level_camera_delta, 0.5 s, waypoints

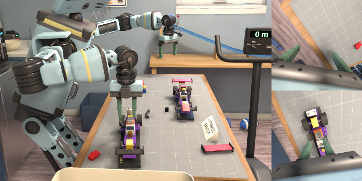R -37 422 926, 0 100 0, 100 0 -6, 38. L 194 387 1723, 0 100 0, -78 0 -63, 110. Base. Camera 528, 0 34 94, 100 1 0

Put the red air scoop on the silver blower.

R395550371500569500500 L500499500500500500500
